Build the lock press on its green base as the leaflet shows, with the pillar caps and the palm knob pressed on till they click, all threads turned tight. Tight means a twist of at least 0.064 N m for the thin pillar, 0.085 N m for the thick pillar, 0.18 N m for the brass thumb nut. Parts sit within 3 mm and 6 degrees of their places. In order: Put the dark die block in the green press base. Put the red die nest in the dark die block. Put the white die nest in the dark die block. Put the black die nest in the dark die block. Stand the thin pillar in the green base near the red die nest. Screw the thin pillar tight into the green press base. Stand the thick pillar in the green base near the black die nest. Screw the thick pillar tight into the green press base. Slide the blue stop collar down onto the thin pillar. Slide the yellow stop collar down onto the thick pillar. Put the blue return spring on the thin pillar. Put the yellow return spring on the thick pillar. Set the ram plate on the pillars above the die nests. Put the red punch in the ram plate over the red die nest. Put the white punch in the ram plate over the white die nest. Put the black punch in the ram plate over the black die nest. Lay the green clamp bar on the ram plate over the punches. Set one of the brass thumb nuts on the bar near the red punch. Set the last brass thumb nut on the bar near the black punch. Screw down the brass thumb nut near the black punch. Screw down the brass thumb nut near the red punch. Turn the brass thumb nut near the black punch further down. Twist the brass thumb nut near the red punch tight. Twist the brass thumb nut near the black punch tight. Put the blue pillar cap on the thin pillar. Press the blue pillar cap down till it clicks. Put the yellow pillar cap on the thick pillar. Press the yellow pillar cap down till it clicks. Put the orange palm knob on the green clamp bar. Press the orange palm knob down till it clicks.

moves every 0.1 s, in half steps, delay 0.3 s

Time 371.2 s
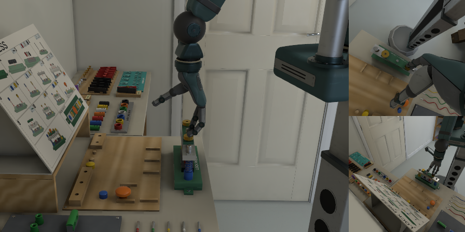C522 R499597487443580518577560477096t515488623i523604625m506605625e558468494

R531504515500622500500m501501500
R533506510500622500500m501501501
R533506501500622500500
R535506496500620500500
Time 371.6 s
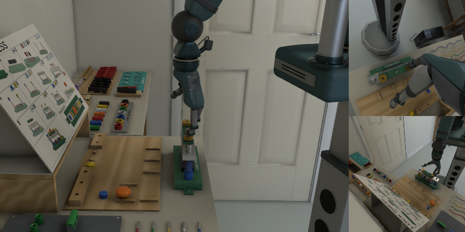C522 R505597494477580556531560426096t515488623i523604625m506606625e558468495

R533506489501618498500
R528506481501620498500m499501501
R523506478499620498500
R519508477499618496500
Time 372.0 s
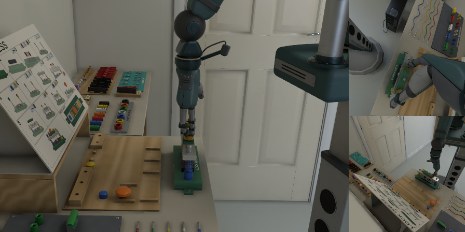C522 R513597493526580554464560428096t515488623i523604625m507606625e559467497

R514508475499616496500m497498501
R508508471500616494500m496497501
R504508472500616494500m495496502
R499510475500616494500m495494502
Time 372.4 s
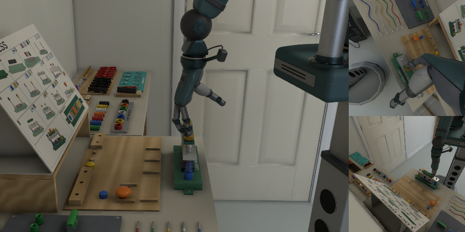C522 R518597486556581516422558479096t515488623i523604625m509609625e560465497

R494510477500616494500m494493502
R491510481500616492500m493491503
R482508484500616494500m494494502
R475506486499616496500
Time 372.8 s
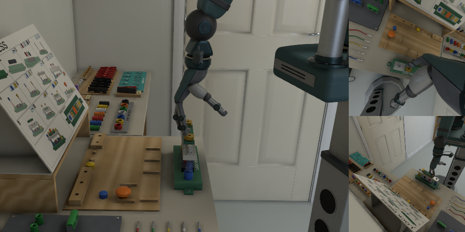C522 R516597478549581468430558541096t515488623i523604625m510611624e562464496

R471504493499616496500
R469504499501614498500m499501500
R469504507501616498500m500502500
R469504512500618500500m500502500
